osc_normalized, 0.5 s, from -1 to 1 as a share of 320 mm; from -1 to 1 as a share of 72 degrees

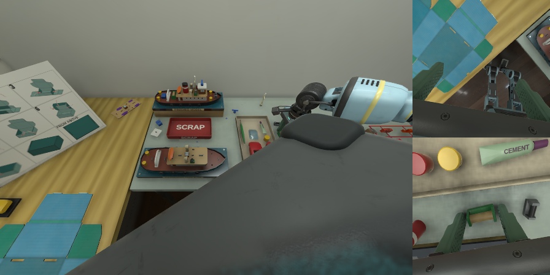R 300 -534 17, 0 0 -100, 89 -45 0, 50. L 399 297 402, 0 0 -100, 0 -100 0, 110. Base. Head -32 54. Camera 168 -39 518, 49 -31 -81, -54 -84 0

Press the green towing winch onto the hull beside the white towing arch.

[0.000, 0.000, 0.000, 0.000, 0.000, 0.000, 0.22, 0.000, 0.000, 0.000, 0.000, 0.000, 0.000, -1.00, 0.000, 0.000, 0.000, 0.000, 0.000]
